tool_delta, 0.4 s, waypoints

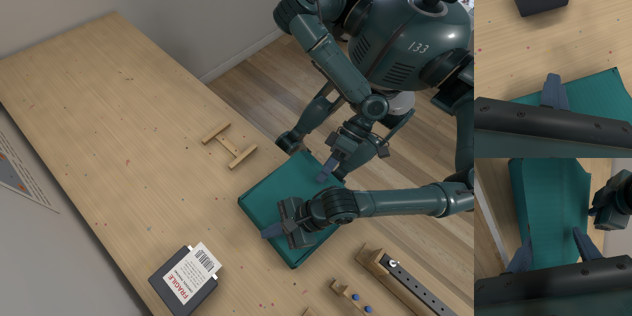R 265 605 283, -43 71 -55, -43 -70 -57, 64. L 111 649 133, -60 79 -12, -19 1 98, 0. Base. Camera 710, 5 88 48, 100 -5 0

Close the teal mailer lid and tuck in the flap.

R495515524513500500499 L491501507500497500500 B500500500
